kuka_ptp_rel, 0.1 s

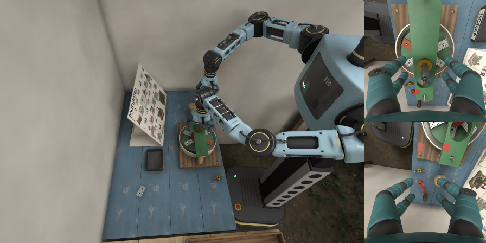R joints 73 58 -92 103 77 -76 30, 457 -259 191, 0 0 -100, 96 30 0, 44, tips 18 -30 131, 19 30 131, -19 31 131, -19 -30 131. L joints 57 -5 -71 56 51 -87 -116, 493 -58 150, 1 0 -100, 99 13 1, 72, tips 19 44 131, 19 -44 131, -19 -44 131, -19 44 131. Torso joints 877. Base. Camera 561 535 959, 2 -61 -79, -100 -6 2

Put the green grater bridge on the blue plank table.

R: GRIP(44.4)
L: PTP_REL {A1 -0.30, A2 -0.30, A3 -0.08, A4 -0.93, A5 0.00, A6 0.62, A7 -0.47}
L: GRIP(72.1)
